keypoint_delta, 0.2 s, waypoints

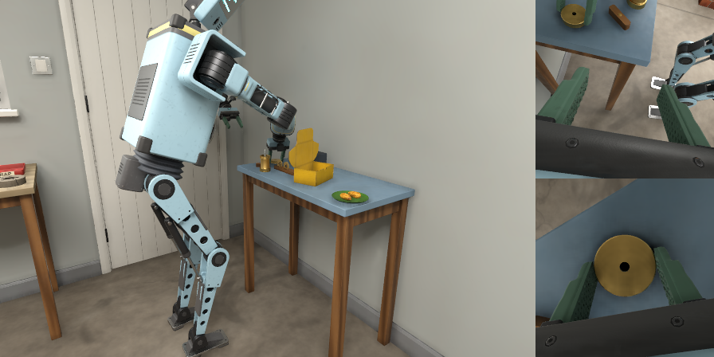R 44 370 1661, -11 93 35, 95 0 31, 58. L -181 205 1776, 43 64 -64, -83 -1 -56, 70. Base. Camera 1140, 0 28 96, 100 0 0

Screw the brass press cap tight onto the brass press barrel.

R510470494496500481464500503 L500499499500501501500501501 B500500500
